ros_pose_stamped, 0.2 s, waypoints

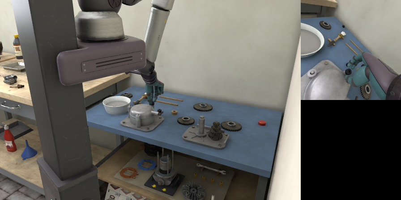R 442 238 91, 0 -1 -100, 87 50 0, 27, tips 15 26 124, 24 67 125, 6 68 125, -10 40 66, -21 39 60. Base. Camera -314 -638 572, 60 70 -38, 76 -65 -1
pose: {position: {x: 0.4424, y: 0.2376, z: 0.0913}, orientation: {x: 0.502, y: 0.865, z: -0.003, w: 0.000}}
gripper: {position: 0.0270}
thumb: {thumb_x: 0.0150, thumb_y: 0.0257, thumb_z: 0.1241}
index: {index_x: 0.0241, index_y: 0.0673, index_z: 0.1252}
middle: {middle_x: 0.0062, middle_y: 0.0680, middle_z: 0.1251}
ring: {ring_x: -0.0096, ring_y: 0.0404, ring_z: 0.0662}
little: {little_x: -0.0211, little_y: 0.0389, little_z: 0.0598}
base: {forward: 0.0000, left: 0.0000, turn_left: 0.000}

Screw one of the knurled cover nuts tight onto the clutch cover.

pose: {position: {x: 0.4420, y: 0.2374, z: 0.0909}, orientation: {x: 0.253, y: 0.967, z: 0.001, w: -0.001}}
gripper: {position: 0.0269}
thumb: {thumb_x: 0.0148, thumb_y: 0.0255, thumb_z: 0.1242}
index: {index_x: 0.0241, index_y: 0.0674, index_z: 0.1252}
middle: {middle_x: 0.0062, middle_y: 0.0686, middle_z: 0.1251}
ring: {ring_x: -0.0097, ring_y: 0.0405, ring_z: 0.0662}
little: {little_x: -0.0214, little_y: 0.0394, little_z: 0.0595}
base: {forward: -0.0001, left: -0.0001, turn_left: 0.000}
